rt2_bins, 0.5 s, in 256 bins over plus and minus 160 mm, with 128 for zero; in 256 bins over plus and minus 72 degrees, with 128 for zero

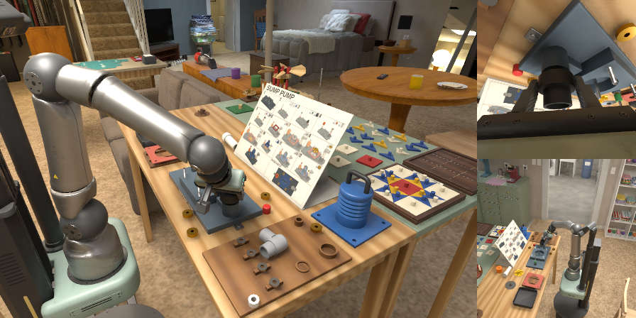R 395 -170 87, 41 42 -81, -71 70 0, 57. Base. Camera 105 -767 542, 42 78 -47, 88 -48 -1

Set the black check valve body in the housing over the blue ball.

0 128 128 120 128 128 128 147 128 128 128
